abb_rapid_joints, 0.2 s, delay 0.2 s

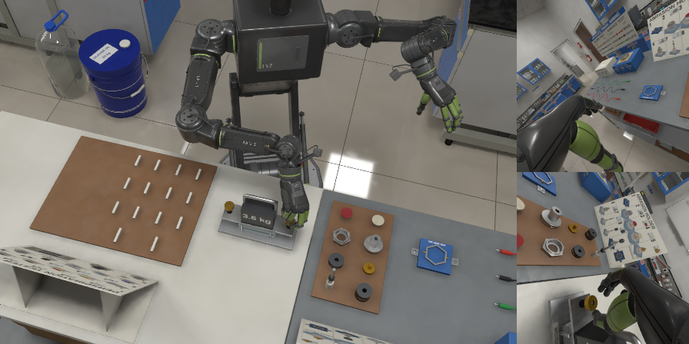R joints 81 18 -80 85 45 -79 41, 597 -41 124, 10 -26 -96, 94 34 0, 33, tips 15 24 123, 23 73 125, 7 72 124, -10 40 65, -21 39 59. L joints 12 84 16 134 55 -96 63, 400 421 270, 22 13 -97, -83 -49 -26, 96, tips 15 12 123, 21 -106 124, 4 -106 125, -13 -107 122, -28 -104 102. Torso joints 423. Base. Camera 1348 -259 1510, -55 9 -83, 13 99 2
T_ROB_R: MoveAbsJ [81.3,18.3,-80.2,85.0,44.6,-79.4,41.5], vmax, fine, tool0;
T_ROB_R: g_MoveTo 33.5;
T_ROB_R: Set_thumb [15.3,24.1,123.2];
T_ROB_R: Set_index [23.5,73.0,124.7];
T_ROB_R: Set_middle [6.5,72.2,124.2];
T_ROB_R: Set_ring [-9.8,40.3,64.8];
T_ROB_R: Set_little [-21.3,39.2,58.7];
T_ROB_L: MoveAbsJ [12.5,83.7,15.6,133.7,55.0,-95.8,63.3], vmax, fine, tool0;
T_ROB_L: g_MoveTo 96.0;
T_ROB_L: Set_thumb [15.0,12.0,123.1];
T_ROB_L: Set_index [21.1,-105.7,124.2];
T_ROB_L: Set_middle [4.0,-106.2,125.3];
T_ROB_L: Set_ring [-12.5,-106.9,121.5];
T_ROB_L: Set_little [-28.1,-104.4,102.2];
Set_torso [423.1];
Set_base [0.0,0.0,0.0];

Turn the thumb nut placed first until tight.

T_ROB_R: MoveAbsJ [79.1,18.1,-81.1,84.6,42.6,-77.8,42.3], vmax, fine, tool0;
T_ROB_R: g_MoveTo 38.6;
T_ROB_R: Set_thumb [15.4,20.0,124.1];
T_ROB_R: Set_index [23.4,73.6,125.6];
T_ROB_R: Set_middle [6.5,73.7,125.1];
T_ROB_R: Set_ring [-9.8,40.5,65.8];
T_ROB_R: Set_little [-21.3,39.3,59.0];
Set_base [0.0,0.1,0.0];
